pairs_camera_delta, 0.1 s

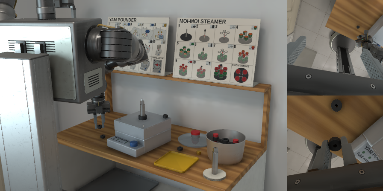R -219 150 1738, 2 96 26, 98 -8 19, 23. L -411 -378 1801, 3 96 27, 92 8 -39, 110. Camera 703, -3 -96 -27

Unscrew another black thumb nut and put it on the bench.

R: position x=-19 y=+29 z=+11 rotation rx=+1.1 ry=+24.3 rz=+6.4 grip=-23 | L: position x=+0 y=+0 z=+0 rotation rx=+0.0 ry=-0.1 rz=+0.0
